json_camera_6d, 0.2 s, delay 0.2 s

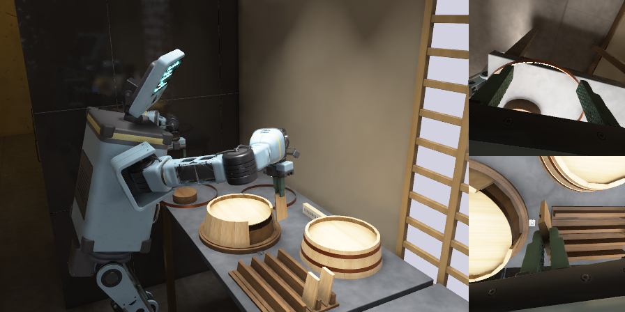R 168 137 1592, 10 97 22, 67 10 -74, 10. L -312 29 2283, 2 95 30, 89 -16 44, 88. Base. Camera 884, -1 -95 -32
{"right": {"position": [0.168, 0.137, 1.592], "rotation": [0.737, -0.223, 0.638, 0.668, 0.097, -0.738], "gripper": 0.010}, "left": {"position": [-0.312, 0.029, 2.283], "rotation": [-0.462, -0.262, 0.847, 0.886, -0.156, 0.436], "gripper": 0.088}, "base": [0.000, 0.000, 0.000]}

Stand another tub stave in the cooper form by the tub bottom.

{"right": {"position": [0.162, 0.146, 1.692], "rotation": [0.363, -0.307, 0.880, 0.923, -0.013, -0.385], "gripper": 0.000}, "left": {"position": [-0.312, 0.029, 2.283], "rotation": [-0.463, -0.261, 0.847, 0.886, -0.157, 0.436], "gripper": 0.088}, "base": [0.000, 0.000, 0.000]}
